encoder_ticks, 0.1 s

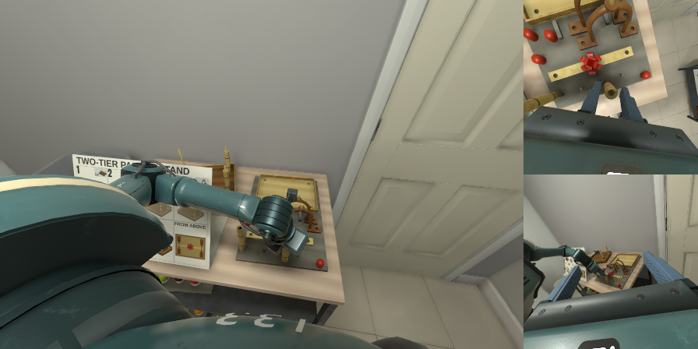R joints 1 27 37 133 -70 83 -27, 343 -233 1201, 45 89 -7, 88 -45 -12, 110. L joints 49 48 -76 131 -142 88 74, 377 154 925, 37 -2 -93, -6 -100 0, 35. Torso joints 474. Base. Head 34 40. Camera 100 48 1411, 63 43 -65, 56 -83 0
2057,2353,2474,3566,1257,2993,1746,110,2606,2597,1189,3535,431,3051,2888,35,474,0,0,2048,2438,2507

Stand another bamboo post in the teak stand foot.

2057,2353,2474,3566,1257,2993,1746,110,2594,2594,1182,3512,416,3028,2879,35,474,0,0,2048,2436,2506
